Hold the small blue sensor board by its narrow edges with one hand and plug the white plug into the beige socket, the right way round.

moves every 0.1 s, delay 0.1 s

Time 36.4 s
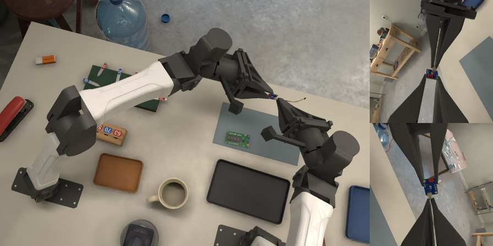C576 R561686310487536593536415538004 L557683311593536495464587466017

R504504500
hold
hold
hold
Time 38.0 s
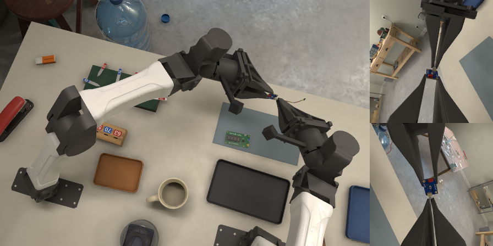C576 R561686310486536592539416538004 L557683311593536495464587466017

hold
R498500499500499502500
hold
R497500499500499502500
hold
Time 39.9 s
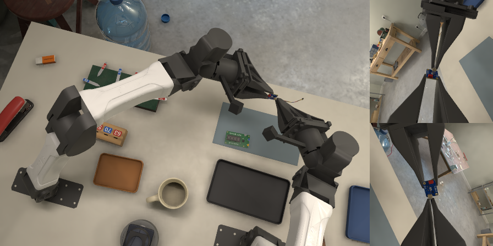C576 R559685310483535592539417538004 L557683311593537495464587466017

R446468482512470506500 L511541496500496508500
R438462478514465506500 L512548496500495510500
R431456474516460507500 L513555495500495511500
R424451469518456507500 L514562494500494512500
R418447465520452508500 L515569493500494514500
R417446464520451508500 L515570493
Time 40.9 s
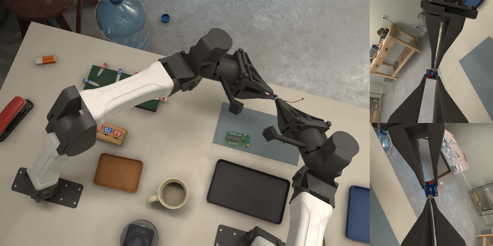C576 R558685309481534592539417539004 L557684311593537495464587466017

R443462480514467506500 L511547496500495509500
R452468484512472505500 L510539496500496508500
R460474488510477505500 L508531497500497506500
R469480492507482504500 L506524497500498505500
R478486495505487503500 L505517498500499503500
R487492497503492503500 L503510499500499502500
R496498498500497502500 L501504499500500500500
R503504499498501501500 L499498500500500499500
R504504499498502501500 L499497500
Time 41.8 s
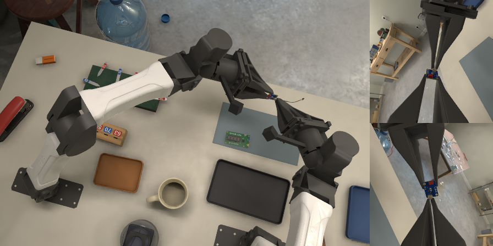C576 R560685310484535592540417539004 L557683311593536495464587466017

R501503499
hold
R500502499
hold
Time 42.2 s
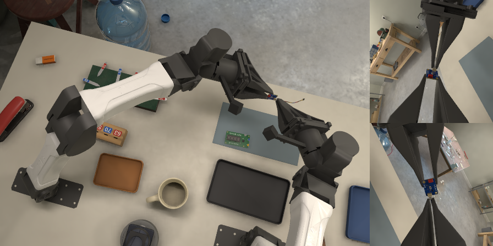C576 R561686310485536592540417539004 L557683311593536495464587466017

hold
R512506498
R523512498498500500500
R528519500495499495500
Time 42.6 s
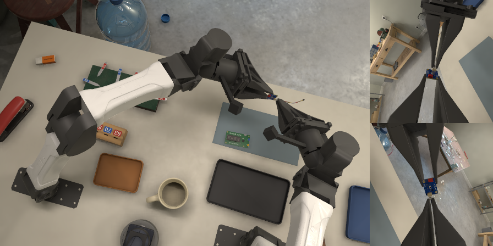C576 R563687309485537592541418539004 L557683311593536495464587466017

R525521504493496489500
R520521507490493485500
R515523507488491482500
R511526505485490480500
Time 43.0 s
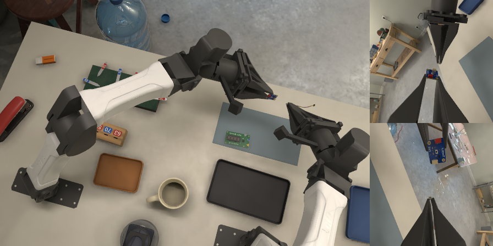C576 R571696310486549586527418550004 L557683311593536495464587466017

R510529502483489480500
R506528499482486480500
R503527496482483480500
R503524493482481481500
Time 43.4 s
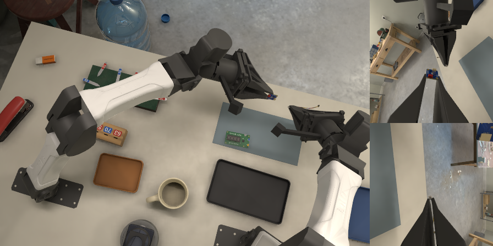C576 R575706310489569572497427569004 L557683311593536495464587466017

R505522490482480482500
R505519487481478483500
R504517484481477484500
R504514483482476486500
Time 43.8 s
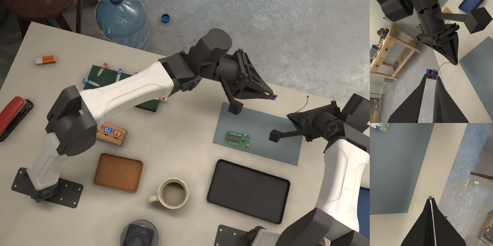C576 R576714306491586551463449578004 L557683311593536495464587466017

R505512481482475487500
R506509481482475489500
R506507481482474490500
R506504482483474492500
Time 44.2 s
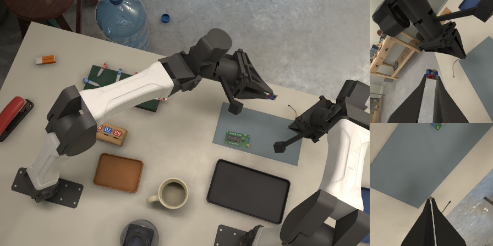C576 R578718299492596527433475570004 L557683311593536495464587466017

R507503483484475493500
R506504485485476494500
R505507488486477495500
R500518493489482497500
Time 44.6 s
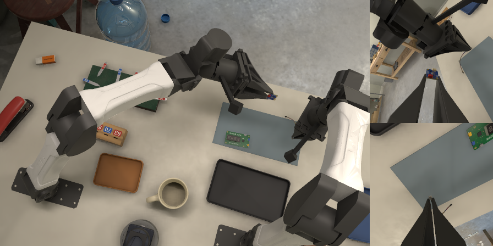C576 R580719292496600506413494549004 L557683311593536495464587466017

R495529498492488498500
R491535500
R489536499497497500500
R492529497
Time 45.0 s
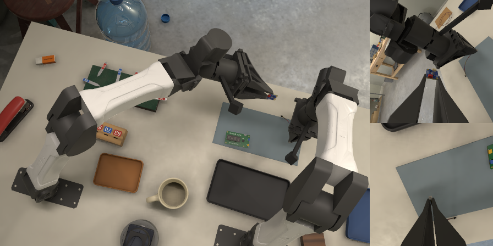C576 R578729292498600498407499537004 L557683311593536495464587466017

R496521497498499500500
R498514497 L500496499
R498511498
R499510497
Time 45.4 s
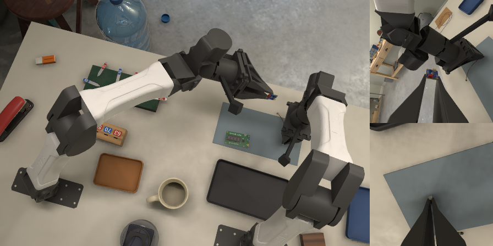C576 R577735292498600497407499536004 L557683311593536495464587466017

R499509497
hold
hold
hold
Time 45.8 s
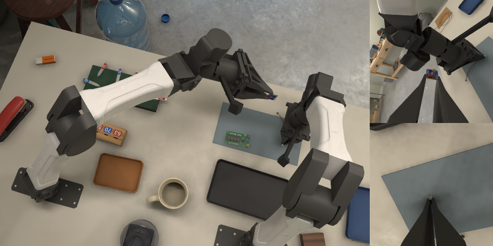C576 R577735292498600498407499536004 L557683311593536495464587466017

hold
R499507498498500500510
R499507498498500500509
hold
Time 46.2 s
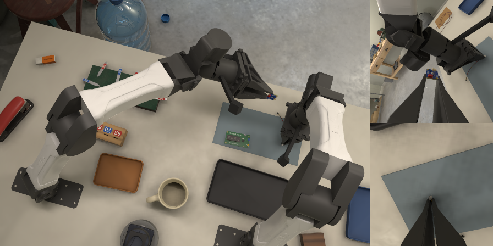C576 R576735292497600498407498536013 L557683311593536495464587466017

hold
hold
hold
hold
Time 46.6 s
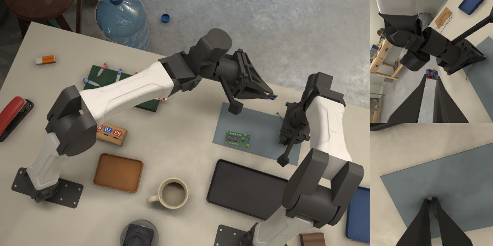C576 R577735292497600498407498536013 L557683311593536495464587466017

hold
hold
hold
hold
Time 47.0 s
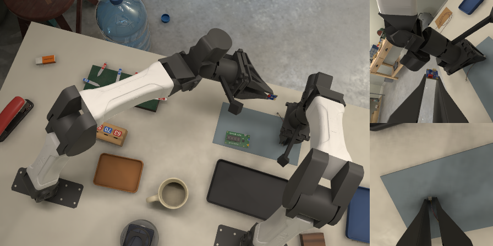C576 R577735292497600498407498536013 L557683311593536495464587466017

hold
hold
hold
hold
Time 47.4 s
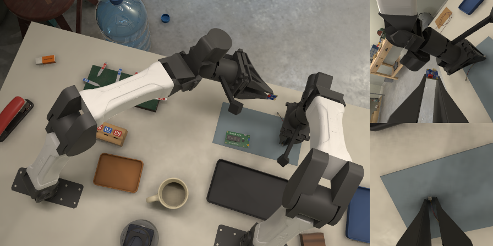C576 R577735292497600498407498536013 L557683311593536495464587466017

R501499501501500498500
R502492503503500498500
R502491501
R501491499501500498500
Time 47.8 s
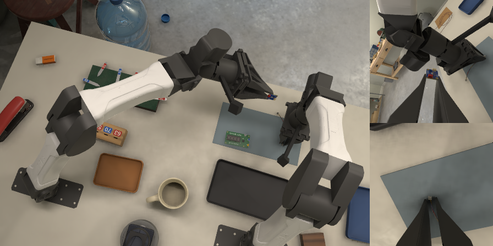C576 R577735292498600498407498536013 L557683311593536495464587466017

R501494501502500498500
R503496504503500498500
R502499503502500499500
R501503500499500499500
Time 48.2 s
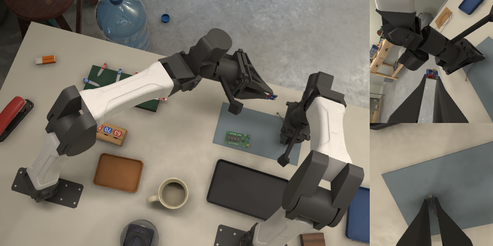C576 R577734292498600500407499536013 L557683311593536495464587466017

R499507497497499500500
R500511496496500501500
R499511496
R499508497
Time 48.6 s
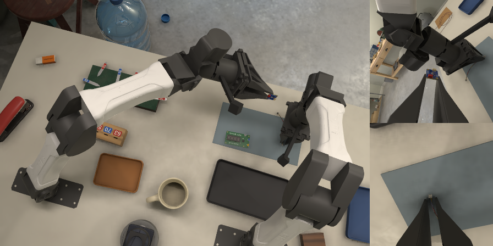C576 R577735292498600498407499536013 L557683311593536495464587466017

hold
hold
R498507496
R498507496497500501495
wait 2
R499507496497500500497
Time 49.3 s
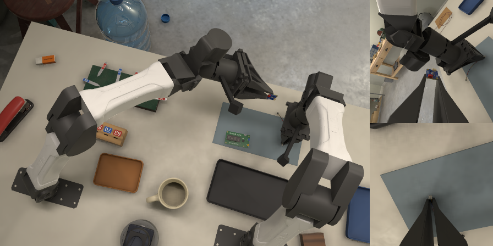C576 R577735292498600498407499536006 L557683311593536495464587466017

hold
R499507496497500501500
hold
R498507496
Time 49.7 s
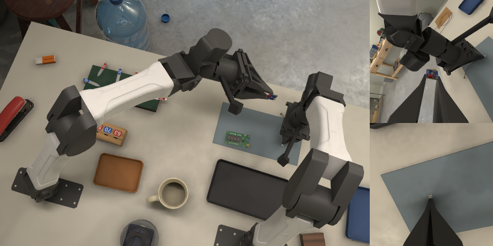C576 R577735292498600498407499536000 L557683311593536495464587466017

hold
hold
hold
hold
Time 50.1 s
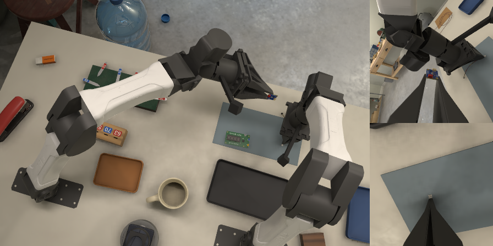C576 R577735292498600498407499536000 L557683311593536495464587466017

hold
hold
hold
hold
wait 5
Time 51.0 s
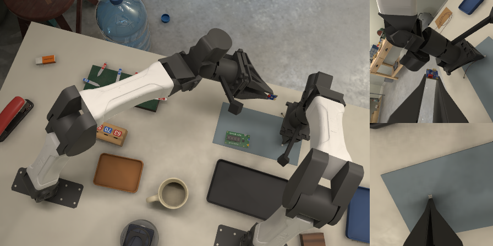C576 R577735292498600498407499536000 L557683311593536495464587466017

hold
hold
hold
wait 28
R498507496497500501513
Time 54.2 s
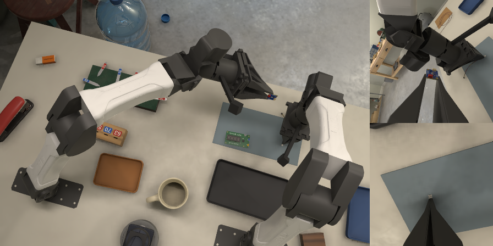C576 R577735292498600498407499536000 L557683311593536495464587466017

hold
hold
hold
hold
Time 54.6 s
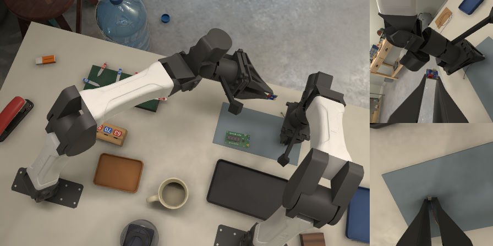C576 R577735292498600497407499536013 L557683311593536495464587466017

hold
hold
R499500499500500500500
R500493501503500499500
R500491500502500499500
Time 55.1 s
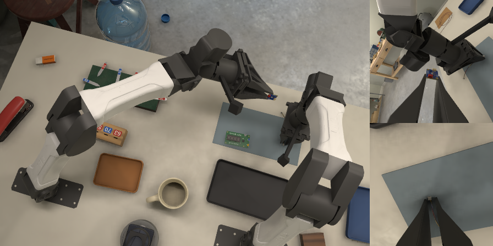C576 R577735292499600498407500536013 L557683311593536495464587466017

R500492499501500498500
R502494501502500498500
R503496504503500498500
R501500503501500499500
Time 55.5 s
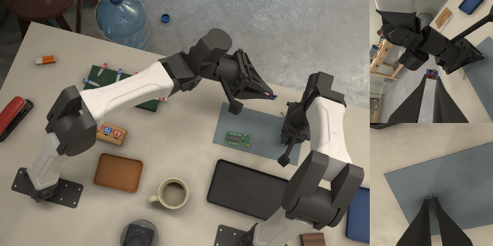C576 R578734292500600499407500536013 L557683311593536495464587466017

R500503500499500499500
R500507497498500500500
R499511496497500501500
R498511496496500501500
R498509496
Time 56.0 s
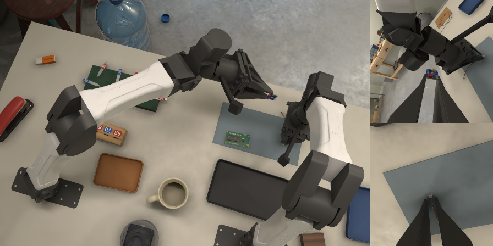C576 R578735292500600498407500536013 L557683311593536495464587466017

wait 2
R499508497
R499508497498500500496
hold
R500508497497500500497
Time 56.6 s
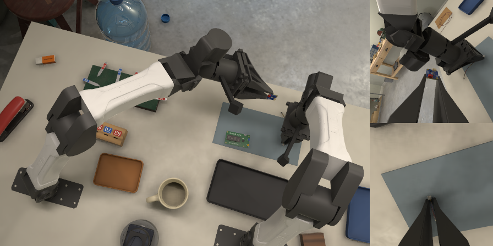C576 R577735292500600498407500536008 L557683311593536495464587466017

hold
R501508497497500500497
R501508497
hold
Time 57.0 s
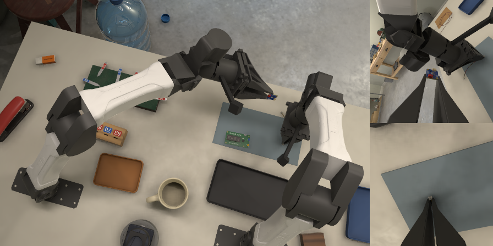C576 R577735292499600498407500536004 L557683311593536495464587466017

R500508497497500500504
hold
hold
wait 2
R501508497497500500510
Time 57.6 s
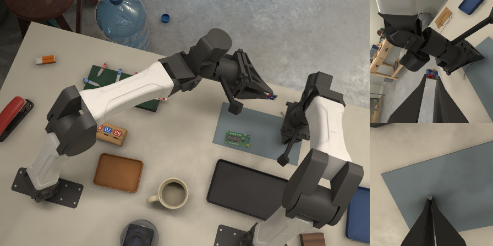C576 R577735292499600498407500536004 L557683311593536495464587466017

R501508497497500500509
hold
hold
hold
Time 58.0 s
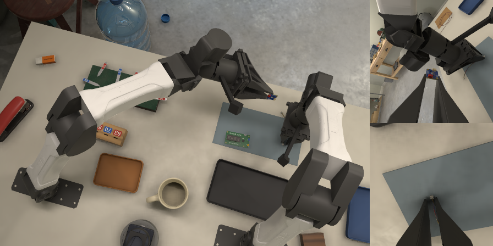C576 R578735292500600498407501536013 L557683311593536495464587466017

hold
R499508497498500501495
hold
hold
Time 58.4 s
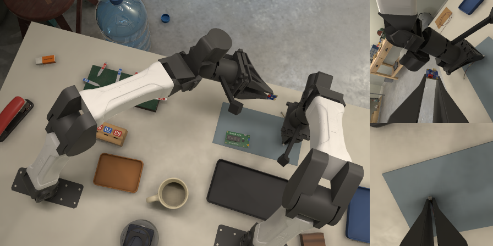C576 R578735292500600498407500536006 L557683311593536495464587466017

hold
R499508497
hold
hold
R499508497498500500497
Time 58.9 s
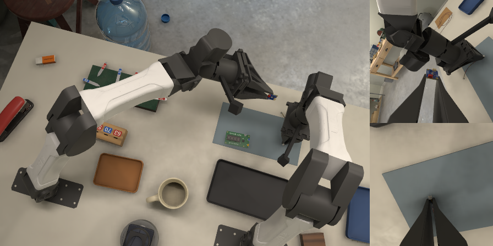C576 R578735292500600498407500536006 L557683311593536495464587466017

hold
hold
hold
hold
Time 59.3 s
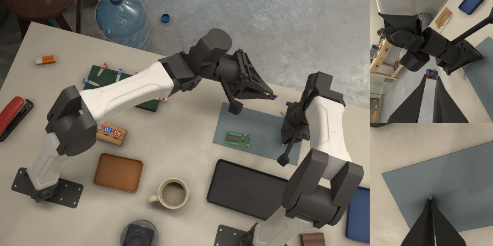C576 R577735292500600498407500536004 L557683311593536495464587466017

R500508497497500500504
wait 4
R500508497498500500510
R500508497498500500508
hold
hold
